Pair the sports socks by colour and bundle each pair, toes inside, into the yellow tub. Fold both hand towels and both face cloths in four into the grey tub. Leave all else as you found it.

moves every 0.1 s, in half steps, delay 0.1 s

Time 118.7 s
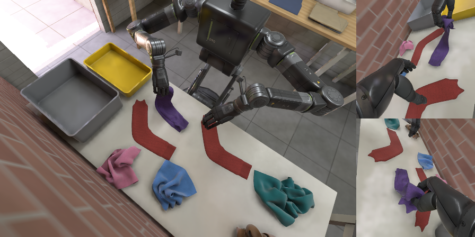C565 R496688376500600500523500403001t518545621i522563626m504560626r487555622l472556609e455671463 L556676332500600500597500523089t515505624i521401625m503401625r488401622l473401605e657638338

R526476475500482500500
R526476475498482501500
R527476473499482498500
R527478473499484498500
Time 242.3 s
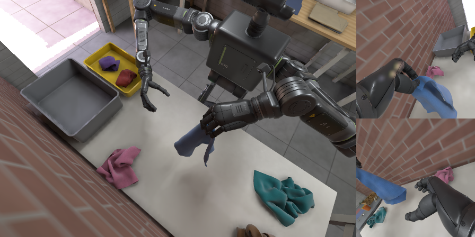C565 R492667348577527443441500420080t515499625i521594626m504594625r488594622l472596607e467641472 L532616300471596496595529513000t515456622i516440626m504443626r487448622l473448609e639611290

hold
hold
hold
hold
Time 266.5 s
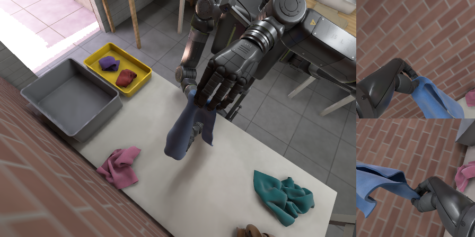C565 R517653290497459409400500503000t516542622i521557625m504554624r488552622l473554610e524687405 L518577297462582458555557561000t514456622i516440626m504442626r487447622l473448609e622569303

Rl500499500
Rm500493497
hold
hold
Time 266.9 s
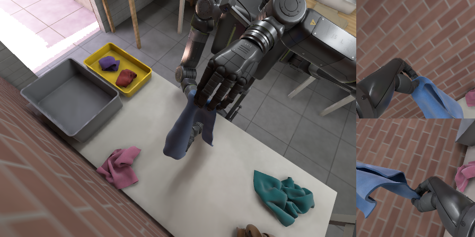C565 R517653290497459409400500503000t515543622i520557625m505554624r488551622l473553610e524687405 L518577297462582458555557561000t514456622i516440626m504442626r487447622l473448609e622569303

Ri500481492
hold
R499498506
Rt505528485
R499498506
hold
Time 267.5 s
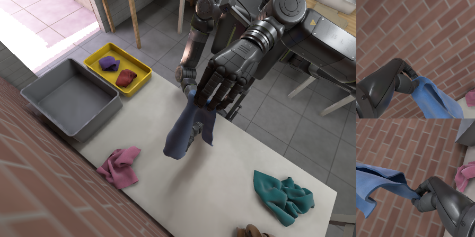C565 R517653291497459409400500503000t514543622i518557625m504553624r488551622l473553610e524687405 L518577298462582458555557561000t514456622i516440626m504442626r487447622l473448609e622569303

hold
R500498503
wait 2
Re510502500
Re525506503
Re537510504
R498498507500498503500 L509500498
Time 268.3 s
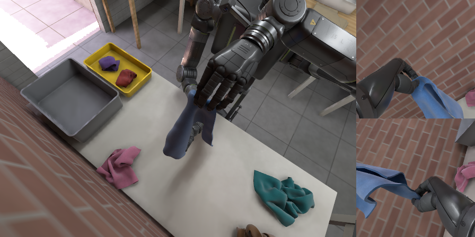C565 R516653291497459409400500503000t514543622i518557625m504553624r488551622l473553610e526688406 L518577298462582458555557561000t514456622i516440626m504442626r487447622l473448609e622569303

R493496511499494506500 L520506490503502500500
R487494515499490508500 L528510483507504502500
R488492517500488510500 L531512481508504501500
R486494518501488512500 L531514481508504501500
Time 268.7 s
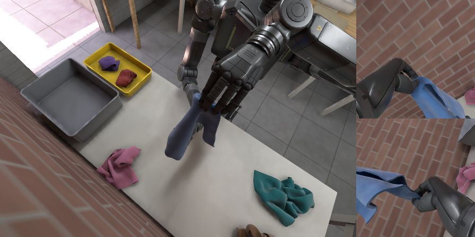C565 R515653292502458409400496499000t514543622i518557625m504553624r488551622l473553610e525689409 L522578295461583460556556561000t514456622i516440626m504442626r487447622l473448609e626571301

R486492521501486512500 L530514484508504501500
R484492522501484514500 L530514484508504501500
R483490521502484516500 L529514485507504502500e539518492
R483488521504484518500 L526518485508504501500
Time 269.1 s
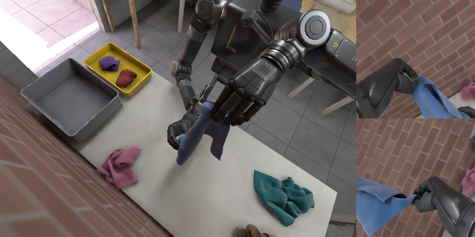C565 R513652296515460410401487489000t514543622i518557625m504553624r488551622l473553610e517688415 L528581291459585467557552563000t514456622i516440626m504442626r487447622l473448609e634576298

R482486522504484518500 L526518485508504501500
R481486525505484519500 L525518486508504501500
R483486524506484521500 L523520487508504501500
R482484522509484524500 L523520487508504501500
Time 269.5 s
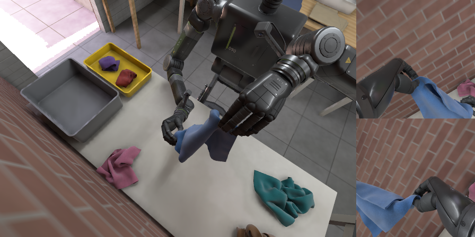C565 R510650300530466411406475478000t514543622i518557625m504553624r488551622l473553610e505685422 L534586288457586473559549564000t514456622i516440626m504442626r487447622l473448609e642581297

R480482523510482525500 L523520490510502500500
R481480525511482527500t505529485 L521520491511504501500
R481478525512484529500 L518520491511504501500
R483478524514484527500r500499500 L517522492511504501500
